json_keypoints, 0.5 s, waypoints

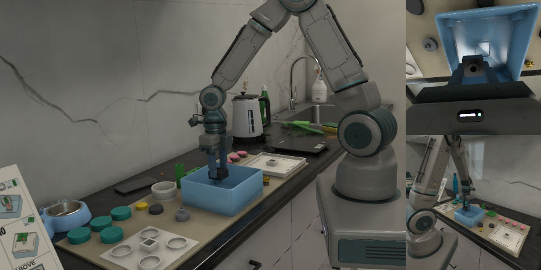R 455 -86 117, -1 0 -100, -42 -91 0, 43. Base. Camera 260 975 506, 21 -95 -25, -98 -20 -7
{"arm": {"points": [455.8, -86.6, 236.5, 468.5, -57.6, 116.5, 441.5, -115.1, 116.6]}, "base": [0.0, 0.0, 0.000]}

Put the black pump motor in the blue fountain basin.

{"arm": {"points": [453.8, -119.0, 178.5, 464.2, -94.6, 58.5, 441.6, -143.0, 58.6]}, "base": [-0.1, 0.0, 0.000]}
